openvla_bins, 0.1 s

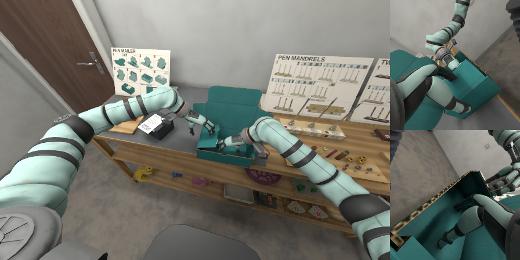R 150 91 589, 2 54 84, -99 -12 11, 76, tips 10 -7 104, 17 81 107, 4 82 106. L 28 14 550, 20 68 70, -96 0 28, 67, tips 13 0 104, 18 -78 105, 4 -83 105. Base. Camera 1354, -3 -67 -74

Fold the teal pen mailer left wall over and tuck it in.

130 128 128 128 128 128 201 128 128 128 128 128 128 128 128 128 130 132 131 129 124 131 184 128 126 128 128 130 128 128 129 128 128 128 128
